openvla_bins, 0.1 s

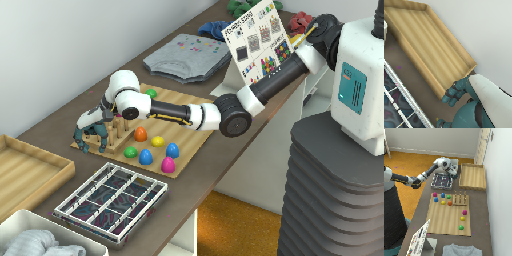R -276 56 1525, 3 83 56, -99 -7 15, 29, tips 15 27 125, 24 70 125, 6 72 126, -10 40 66, -22 39 60. Base. Camera 1025, 0 -83 -56

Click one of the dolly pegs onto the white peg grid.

124 117 138 129 116 123 66 128 128 128 128 128 128 128 125 128 128 128 128 128 128 128 128 128 128
